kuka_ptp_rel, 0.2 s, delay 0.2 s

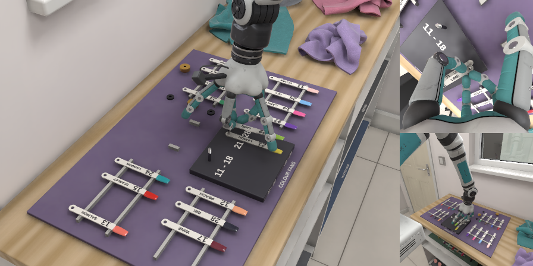R joints 12 46 110 29 27 57, 539 -43 52, 3 21 -98, -8 -97 -21, 11, tips 0 -13 133, 98 -32 140, 8 11 133, -9 12 131, -98 -32 141. Torso joints 753. Base. Camera 301 686 713, 30 -68 -67, -92 -40 1

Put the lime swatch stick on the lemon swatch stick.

PTP_REL {A1 0.10, A2 1.49, A3 -0.58, A4 0.89, A5 -0.77, A6 -1.09}
GRIP(7.4)
